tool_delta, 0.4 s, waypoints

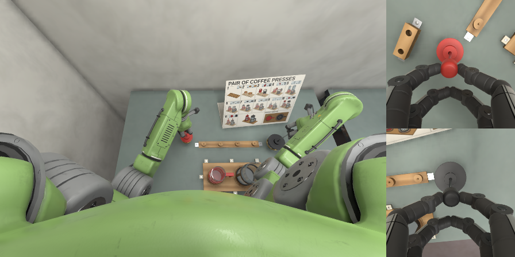R 472 658 260, 0 100 1, 100 0 -8, 17, tips 19 -15 145, 18 18 146, -18 4 141, -18 -5 140. L -51 689 296, 0 100 0, 51 0 -86, 17, tips 19 14 146, 18 -19 146, -18 -5 142, -18 4 142. Base. Head 0 66. Camera 865, 0 91 41, 100 0 0

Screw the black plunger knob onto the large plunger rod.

R501500501500500500486t500538474i499447458m500462468r500538469 L591440382501500454486t500464477i499551464m500536472r500464471 B500500500 E500500
